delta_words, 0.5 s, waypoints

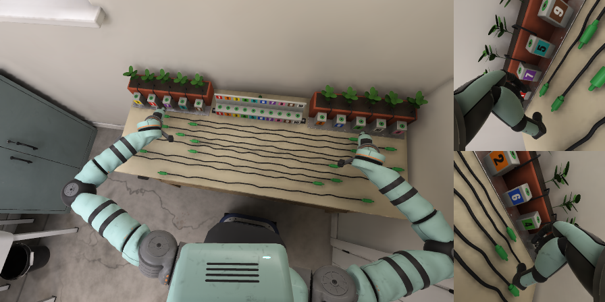R 430 876 251, 38 92 -3, 18 -4 98, 28, tips 13 11 92, 13 66 92, 5 36 63. L -383 876 397, -37 93 9, -17 3 -99, 28, tips 13 -11 92, 13 -67 92, 5 -37 63. Base. Camera 940, -10 96 28, 99 10 0

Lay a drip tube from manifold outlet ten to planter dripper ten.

R down 26 away 2 tipaway 0 close 14t500511497i502486497m500500499 L right 1 down 27 away 3 tipaway 1 cw 1 close 14t500489498i502514497m500500499 B500500500
